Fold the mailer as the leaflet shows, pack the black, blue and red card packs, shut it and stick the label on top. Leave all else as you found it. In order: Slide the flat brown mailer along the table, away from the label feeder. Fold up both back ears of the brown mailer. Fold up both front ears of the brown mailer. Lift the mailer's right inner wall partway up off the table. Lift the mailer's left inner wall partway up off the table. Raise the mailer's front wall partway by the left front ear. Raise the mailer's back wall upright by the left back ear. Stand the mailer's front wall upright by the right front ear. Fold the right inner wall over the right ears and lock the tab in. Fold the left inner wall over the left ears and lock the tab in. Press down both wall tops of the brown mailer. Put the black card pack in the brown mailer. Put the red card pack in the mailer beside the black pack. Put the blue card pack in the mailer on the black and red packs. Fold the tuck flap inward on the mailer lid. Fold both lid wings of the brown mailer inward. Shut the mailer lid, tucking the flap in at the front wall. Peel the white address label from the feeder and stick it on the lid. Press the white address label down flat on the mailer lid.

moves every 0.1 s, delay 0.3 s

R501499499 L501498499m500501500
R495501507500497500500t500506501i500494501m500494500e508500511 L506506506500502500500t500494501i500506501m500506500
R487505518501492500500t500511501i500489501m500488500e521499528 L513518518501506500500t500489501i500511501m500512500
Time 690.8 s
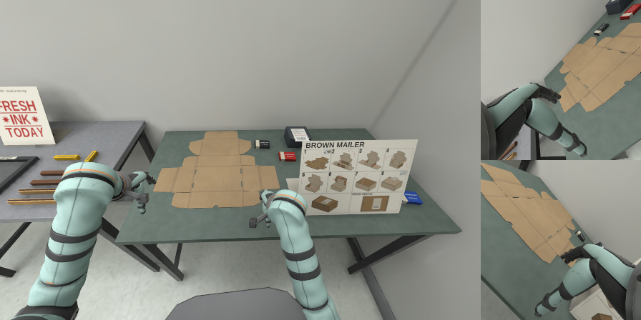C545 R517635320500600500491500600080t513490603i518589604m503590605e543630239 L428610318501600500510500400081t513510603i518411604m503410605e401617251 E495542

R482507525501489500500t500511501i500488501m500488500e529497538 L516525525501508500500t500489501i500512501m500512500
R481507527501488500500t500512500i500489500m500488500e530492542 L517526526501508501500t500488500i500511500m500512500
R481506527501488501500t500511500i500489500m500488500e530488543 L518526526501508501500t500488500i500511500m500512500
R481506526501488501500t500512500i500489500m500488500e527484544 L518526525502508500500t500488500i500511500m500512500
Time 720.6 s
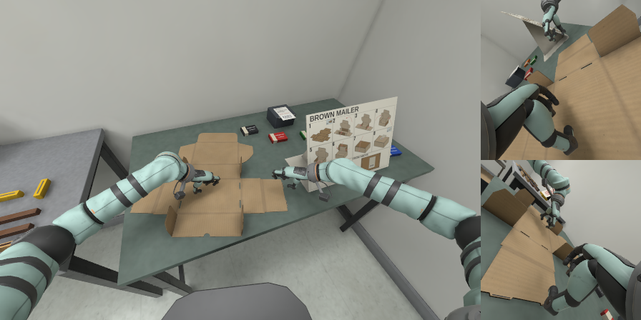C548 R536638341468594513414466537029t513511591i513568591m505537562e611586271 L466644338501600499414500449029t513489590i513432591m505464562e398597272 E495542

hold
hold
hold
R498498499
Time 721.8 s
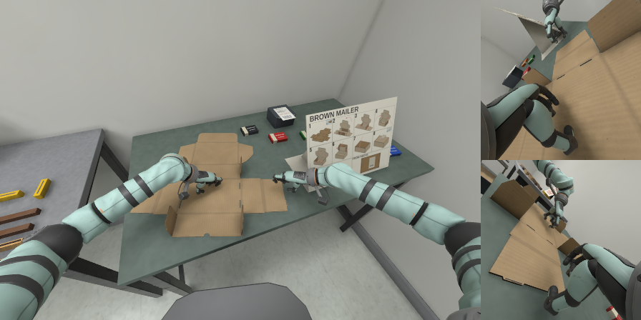C548 R536644341469594513414466537029t513511591i513568591m505537562e610589271 L467647339500600500414500449029t513489590i513432591m505464562e400598273 E495542

R493501499 L500504499
R492501499
R492501500t501500500
R495498500
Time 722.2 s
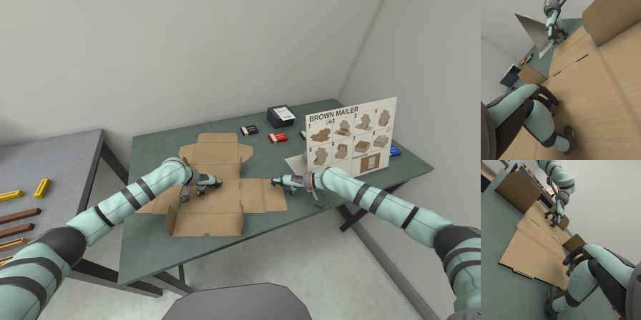C548 R535648341469594513413466537028t513511591i513568591m505537562e607593271 L467650339500600500414500449029t513489590i513433591m505464562e401600272 E495542

R496495500 Li500500501
R497492500t502502499
R497491499
R500494499
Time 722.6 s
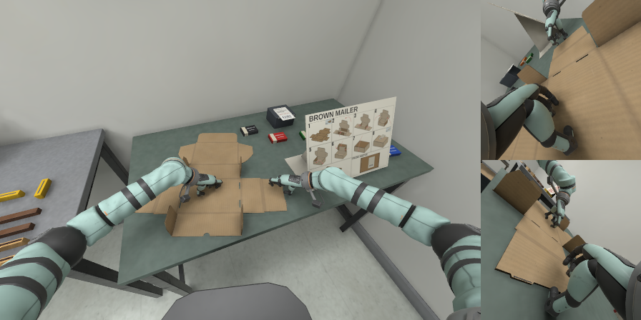C548 R533648341469594513413467537030t512510591i513568591m505537562e606593272 L467650340500600500414500449029t513489590i513433591m505464562e401600273 E495542

R503498500t502503499 Lt500499500
R502505500
R499509499t501500500
R495505499t500499500 Li500499501
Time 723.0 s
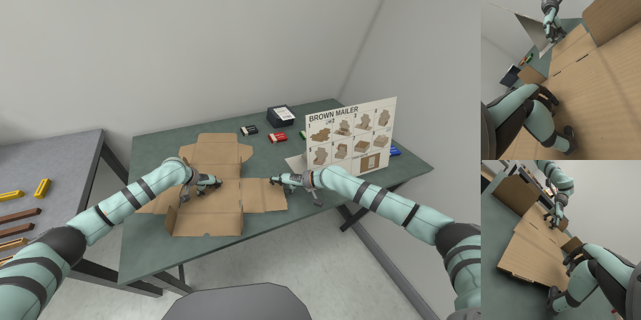C548 R534646341469594513413466537028t512511591i513568591m505537562e607592272 L467650339500600500414500449029t513489591i513433591m505464562e401600272 E495542

R492500499t499498500
R491497500
R492493500
R492487500t501499500 Li499499502
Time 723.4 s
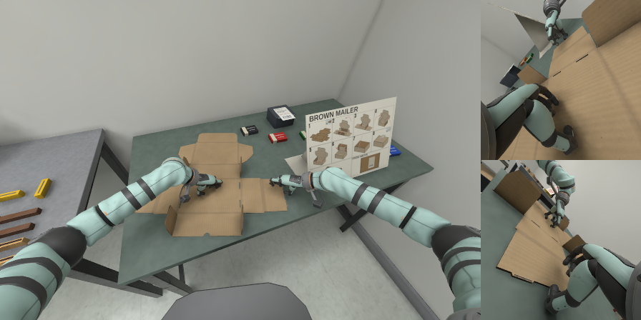C548 R534648341469594514414466537027t513512590i513568591m505537562e607593271 L467650340500600500414500449029t513489591i513432591m505464562e401600273 E495542

R492482499
R491480499e504486508
R490478500
R487474500
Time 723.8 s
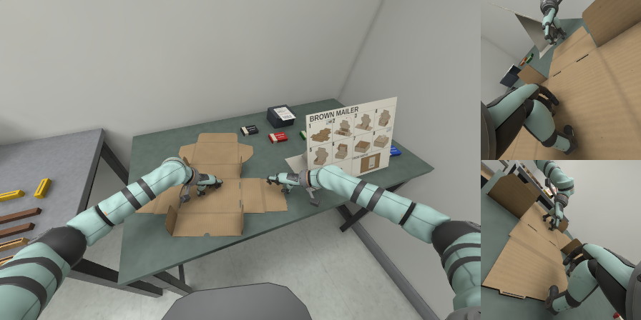C548 R530644341469594513414466537028t513511590i513568591m505537562e607592273 L467650339500600500414500449028t513489591i513433591m505464562e401600272 E495542

R484470499
R482468499 Li500498501
R479469499 Li499497501
R477472499
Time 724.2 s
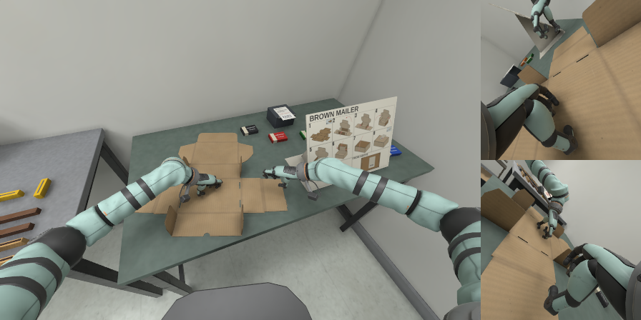C548 R526636341469594514414466537029t513511591i513568591m505537562e608585277 L467650339500600500414501449028t513489591i513433591m505464562e401600272 E495542

R474473499
R470476499
R467478499 Lt499501500
R466483499 Li499497502
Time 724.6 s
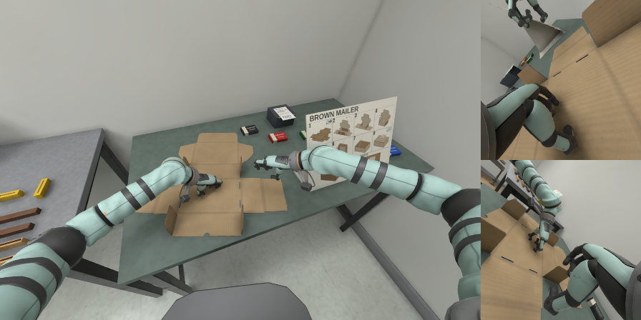C548 R516621341469594514413466537029t513511591i513568591m505537562e607577283 L467650339500600500414500449028t513488590i513433591m505464562e401600272 E495542

R466486499499500499500 Lt500501500
R469490499
R473494499500500499500 Lt500501500
R484497499500500499500
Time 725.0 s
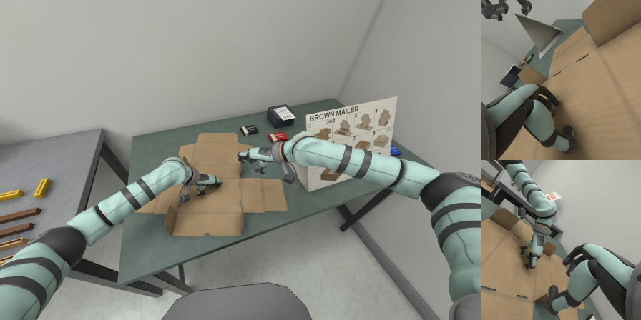C548 R501613341469594513413467537029t513511591i513568591m505537562e600575291 L467650339500600500414500449028t513489590i513433591m505464562e401600272 E495542

R498499499
R516500499500500501500
R530503500501500502500 Lt500502500i499496502
R534507500
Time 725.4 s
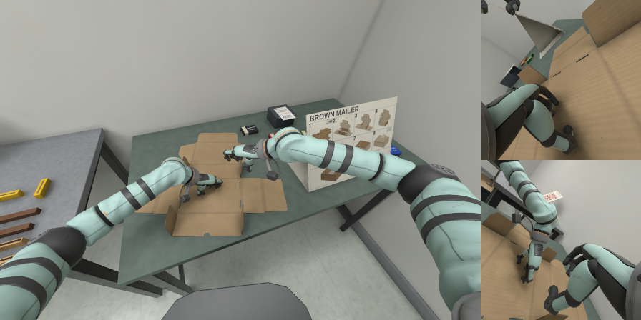C548 R492611340471595512413469537029t513511591i513568591m505537562e592575296 L467650339501600500414501449028t513489590i513433591m505464562e401600272 E495542

R534509500500500501500
R530505500 L499500499
R526500500 L499495499
R517493500 L499488499
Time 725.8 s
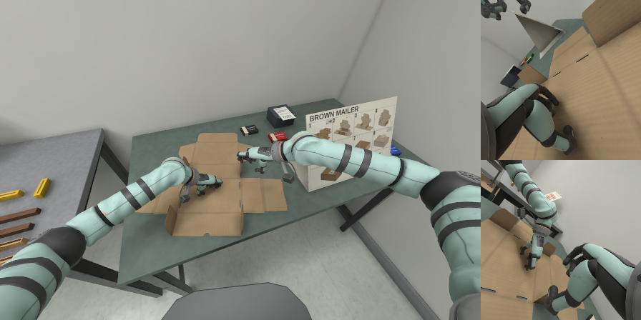C548 R503613340469594513413467537029t513511591i513568591m505537562e600574291 L467650339500600500414501449028t513489590i513433591m505464562e401600272 E495542

R509488499 L500482499t500499500i500500499
R504491498 L500487499i500502499
Li501503499
L499498499i500502499
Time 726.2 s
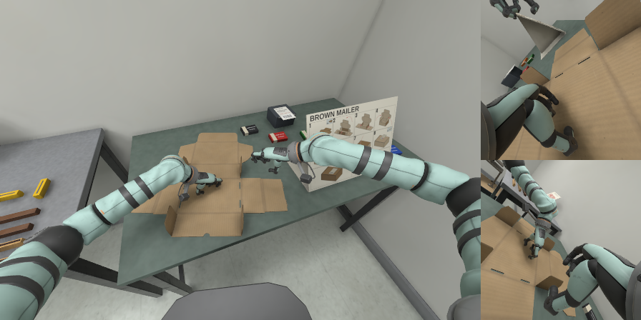C548 R515613340469594513414466537029t513511591i513568591m505537562e607572284 L467647339500600500414500449031t513490591i512429593m505464562e400599272 E495542

hold
hold
hold
L499499498
hold
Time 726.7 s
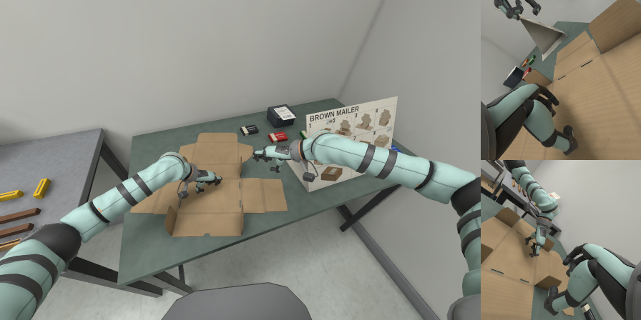C548 R515612340469594513414466537029t513511591i513568591m505537562e608570284 L467645339500600500414500449029t513489591i513432591m505464562e399597273 E495542

hold
hold
R515508499
R530518499
R536523499
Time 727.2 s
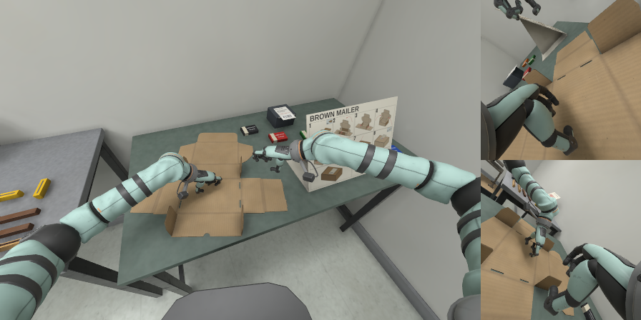C548 R515612340469594513414466537029t513511591i513568591m505537562e608570284 L467645339500600500414500449029t513489591i513432591m505464562e399597273 E495542

R535524500
R528528500
R520533499
R511538499
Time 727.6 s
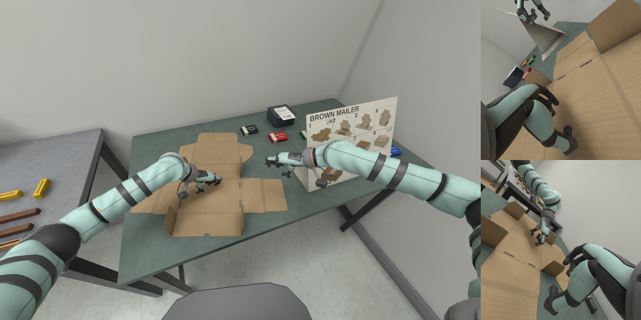C548 R528620340469594513414466537029t513511591i513568591m505537562e612573278 L467645339500600500414500449029t513489591i513432591m505464562e399597273 E495542

R503537499
R500522499
R500506499
hold
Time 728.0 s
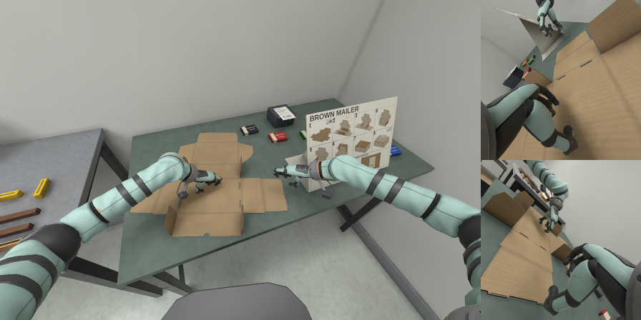C548 R536636341468594513414466537029t513511591i513568591m505537562e612583272 L467645339500600500414500449029t513489591i513432591m505464562e399597273 E495542

hold
hold
hold
R499511499e495507501 L500505499
R499523499e491515499 L500511499
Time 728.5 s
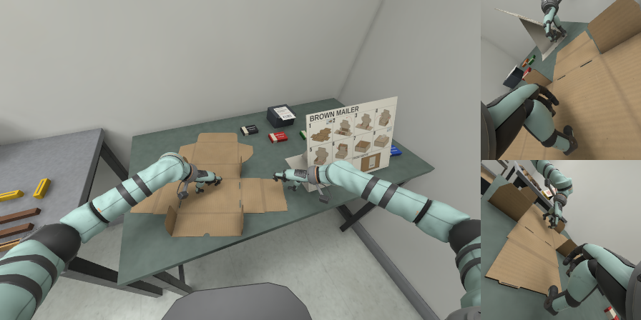C548 R536640341469594513414466537029t513511591i513568591m505537562e611587271 L467645339500600500414500449029t513489591i513432591m505464562e399597273 E495542

R499520499e491514499 L500511499
R499510499501500500500e494508500 L500508499
R496503499 L499505498
R493501498 L499504498
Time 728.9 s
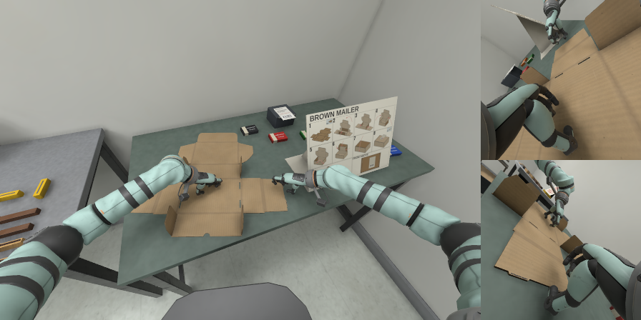C548 R536647341469594513414466537029t513511591i513568591m505537562e609590271 L467648339500600500414500449029t513489591i513432591m505464562e400599272 E495542

R492501499 L499504499
R493501500t501500500
R495498500
R496495500
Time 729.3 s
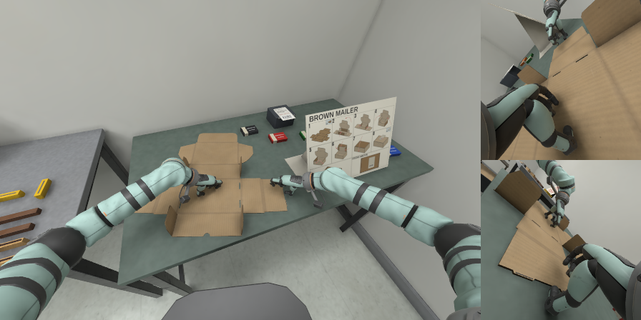C548 R534649341469594514413466537028t512511590i513568591m505537562e607592272 L467650339500600500414500449029t512489591i513432591m505464562e401600272 E495542

R497492500 Lt501500500
R498491499 Lt501500500
R501494499t502502499 Li500500501
R503499500t502502499
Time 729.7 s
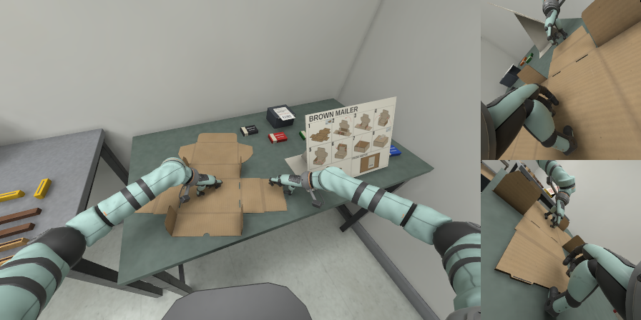C548 R533648341469594513413466537030t512510591i513568591m505537562e607592272 L467650339500600500414500449029t512489591i513432591m505464562e400600272 E495542

R503505500
R500508500t499500500
R494505500 Lt501501500
R491500499 Li500501502
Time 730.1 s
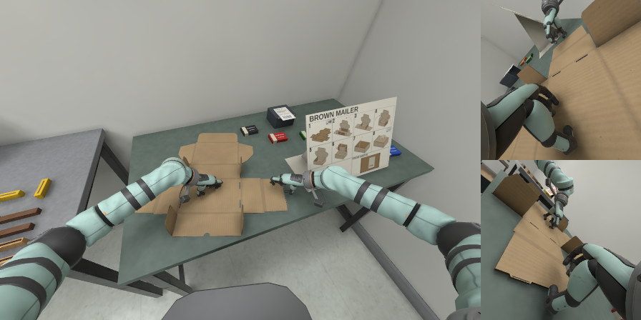C548 R534646341469594513413466537028t514511590i513568591m505537562e608591272 L467650339500600500414500449029t513489590i513432591m505464562e401600272 E495542

R492496499t500499500
R492492500
R490486500t502501500 Lt502500500
R489482499
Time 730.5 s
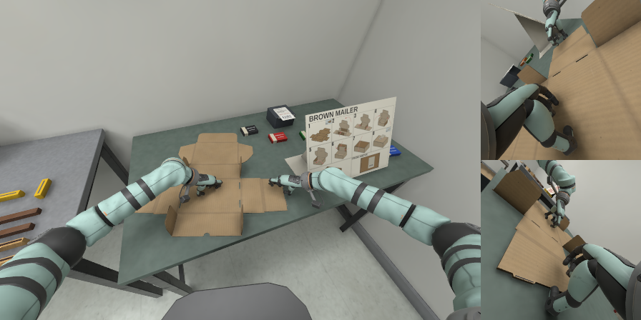C548 R533649341469594514413466537028t512511590i513568591m505537562e607592272 L467650340500600500414500449029t512489590i513432591m505464562e401600273 E495542

R488479499 Li499497502
R487478499t503503499
R484473499t504503499e501482512 Li499495501
R480469499e500479515 Lt501500500
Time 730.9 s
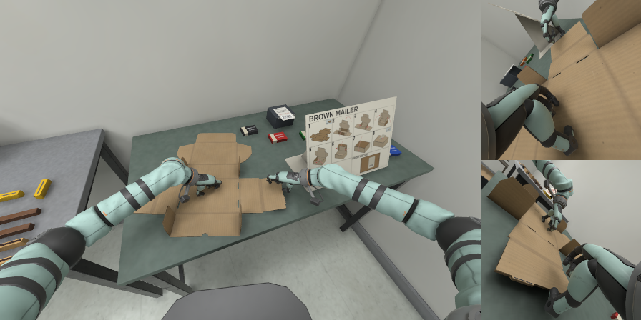C548 R530643341469594514413466537030t511509591i513568591m505537562e607589274 L466650339500600500414500449028t513489591i513435591m505464562e400600272 E495542

R478469499t504503499 Li499494501
R477469499 Lt501500500
R475470499t502501500 Li499494502
R473473499t501500500
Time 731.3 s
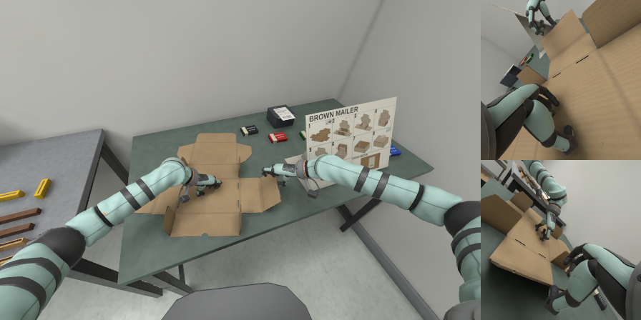C548 R524631341469594514413466537028t513512590i513568591m505537562e609581278 L467650339500600500414500449028t513489590i513435591m505464562e401600272 E495542

R470476499 Li499494502
R467478498t500499500
R465482499
R466487499499500499500t500499500 Li499494502
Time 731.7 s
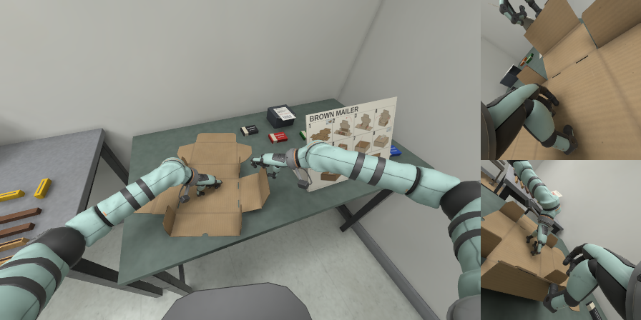C548 R514620341469594514413466537027t515513590i513568591m505537562e606574285 L467650339500600500414500449028t513489590i513434591m505464562e401600272 E495542

R469491499t499499500 Li499494502
R474494499500500499500
R485497499500500499500 Li499493502
R498499500 Lt501501500
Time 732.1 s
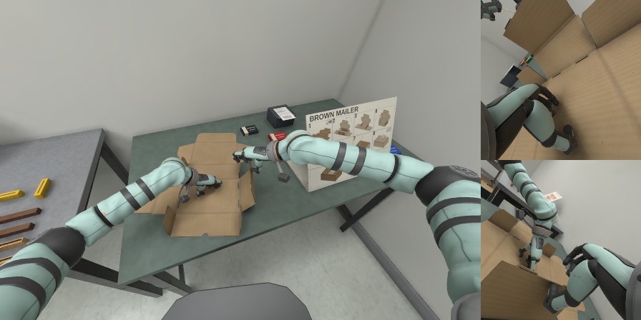C548 R498612341470595513413467537028t514512590i513568591m505537562e598573293 L467650339500600500414500449028t513489590i513433591m505464562e401600272 E495542

R515501500500500501500
R529503500501500502500
R535506500t499499500
R535509500500500501500 L501503499t500502500
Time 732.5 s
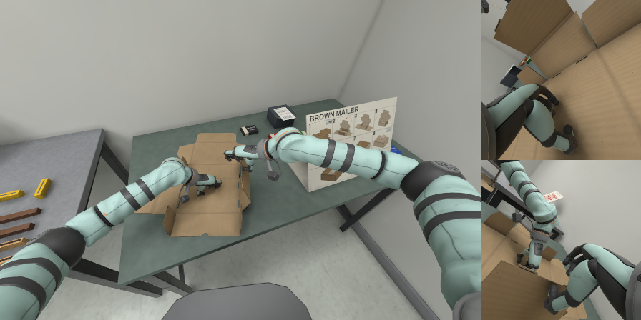C548 R494611340471595512413468537028t513511590i513568591m505537562e593574297 L467650339500600500414501449028t513488590i513432591m505464562e401600272 E495542

R531506500500500501500 L501500499
R526500500 L500495499i499495502
R517493500 L500488499
R509488499t501501500 L500482499t500499500i500501500
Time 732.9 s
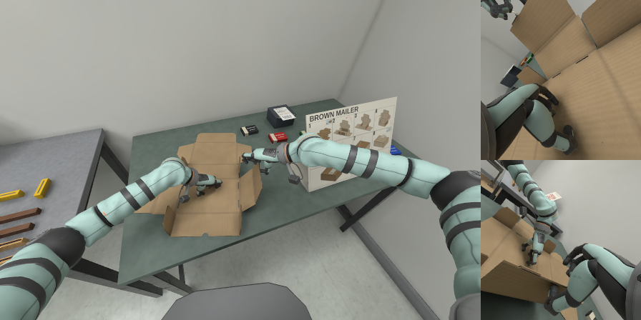C548 R509615341469594513413466537029t513510591i513568591m505537562e602572289 L467650339500600500414500449029t513489590i513431591m505464562e401600272 E495542

R503491498 L499487499i501505499
hold
Li501504499
L500499499
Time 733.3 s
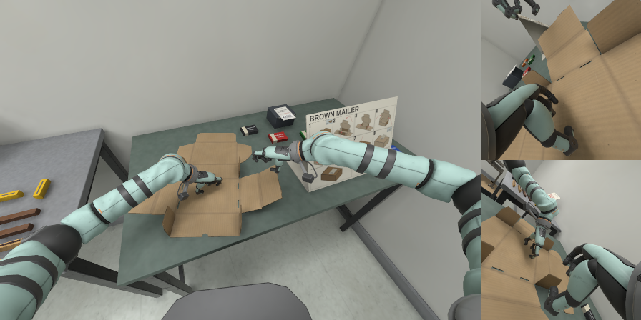C548 R515612340469594513414466537029t513511591i513568591m505537562e608569285 L467645339500600500414500449032t513490591i512428593m505464562e399598272 E495542

R500499499
Rt500498503i500502505m500500504
Rt501493509i501509511m499501517
Rt501486513i502517513m498519536
Rt499482510i503515509m498546538
